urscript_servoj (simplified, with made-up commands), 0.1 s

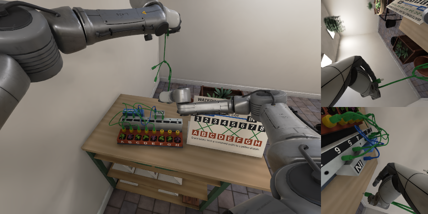R joints 53 58 -77 94 16 -32 17, 769 -289 146, 56 -38 -74, 54 84 -2, 16, tips 15 28 134, 17 74 136, 7 47 80, -11 43 71. L joints 111 12 -84 59 80 -26 -34, 795 -291 557, 85 -17 -51, 19 98 0, 0, tips 18 -40 122, 19 -61 123, 7 -49 68, -11 -47 60. Torso joints 809. Base. Head -19 42. Camera 137 -30 714, 70 -24 -67, -32 -95 0
right: servoj([0.9325, 1.0105, -1.3472, 1.6335, 0.2811, -0.5637, 0.2910])
right: rq_move(215)
right: set_thumb([0.015, 0.028, 0.134])
right: set_index([0.017, 0.074, 0.136])
right: set_middle([0.007, 0.047, 0.080])
right: set_ring([-0.011, 0.043, 0.071])
left: servoj([1.9446, 0.2103, -1.4705, 1.0260, 1.3925, -0.4602, -0.5890])
left: rq_move(255)
left: set_thumb([0.018, -0.040, 0.122])
left: set_index([0.019, -0.061, 0.123])
left: set_middle([0.007, -0.049, 0.068])
left: set_ring([-0.011, -0.047, 0.060])
set_torso([0.809])
set_base([0.000, 0.000, 0.0000])
set_head([-0.3281, 0.7321])

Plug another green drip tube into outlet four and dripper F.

right: servoj([0.9219, 0.9862, -1.3568, 1.5615, 0.2391, -0.5118, 0.3114])
right: set_index([0.016, 0.074, 0.136])
left: servoj([1.9452, 0.2110, -1.4704, 1.0268, 1.3921, -0.4603, -0.5885])
left: set_thumb([0.021, -0.068, 0.105])
left: set_index([0.024, -0.037, 0.109])
left: set_middle([0.007, -0.048, 0.067])
set_base([0.000, 0.000, 0.0004])
set_head([-0.3262, 0.7322])
